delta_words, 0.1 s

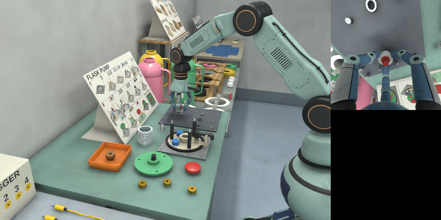R 72 526 1181, 0 100 1, -94 0 -33, 29, tips 0 -23 146, 19 11 146, -19 11 145. Base. Camera 568, 1 41 91, 100 -1 0

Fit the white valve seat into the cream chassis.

R right 1 up 28 near 16 close 15t500506497i491495496m509495496 B500500500
